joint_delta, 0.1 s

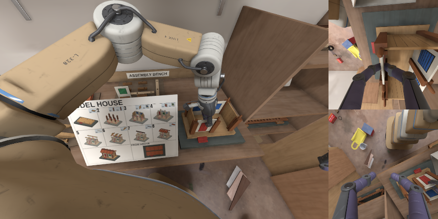R joints 145 45 -112 126 -84 41 77, 293 -296 287, -1 0 -100, 1 100 0, 34, tips 0 -25 146, 0 25 147. L joints 106 -3 -106 80 -60 15 28, 415 -24 139, 7 -25 -97, 87 50 -6, 0, tips 0 7 145, 0 -7 146. Torso joints 536. Base. Head 25 50. Camera 89 31 551, 58 27 -77, 42 -91 0

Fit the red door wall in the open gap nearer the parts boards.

R500500500500500500500501t500500500i500500500 L488500494497506492496501t500474484i500539471 B500500500 E499500
